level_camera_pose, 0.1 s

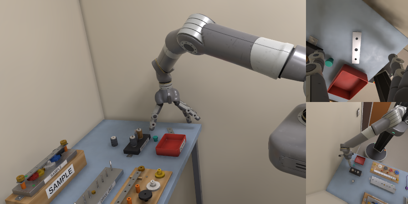R -2 622 1266, 0 100 0, 99 0 16, 152, tips 0 -91 176, 30 125 157, 0 90 178, -30 124 157. Base. Camera 1527, -5 37 93, 99 13 0
R500655567500600500599500516152t500500500i500500500m500500500r500500500 B500500500

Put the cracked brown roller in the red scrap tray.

R500655566500600501599499516148t500507500m500492500
